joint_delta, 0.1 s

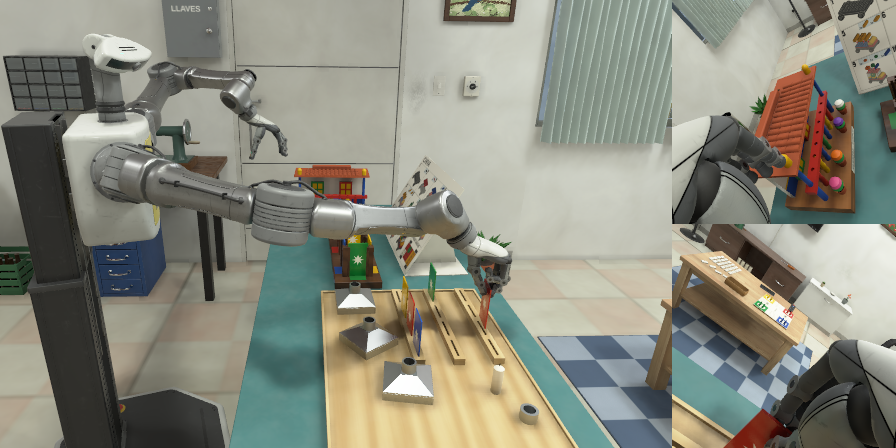R joints 66 67 -75 73 59 -45 54, 813 -526 125, 10 -3 -99, 95 -29 10, 0, tips 17 43 134, 26 58 135, 8 56 136, -11 43 66. L joints 92 96 -77 125 -104 73 -111, 512 331 265, 0 0 -100, -97 -26 0, 104, tips 9 10 133, 25 -112 135, 6 -113 135, -11 -113 131. Torso joints 694. Base. Camera 153 -1310 649, 33 87 -36, 94 -34 1

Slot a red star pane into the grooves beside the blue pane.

R536531502556528465484500t502516494i499493498m499491495r500501497 L498500500501499499501500 T501 B500500500
